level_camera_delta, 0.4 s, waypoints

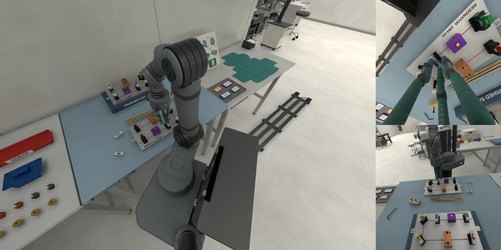R -135 579 449, 0 100 1, -79 0 -61, 27. Base. Camera 665, 0 81 58, 100 0 0

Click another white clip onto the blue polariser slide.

R498513499500500500500
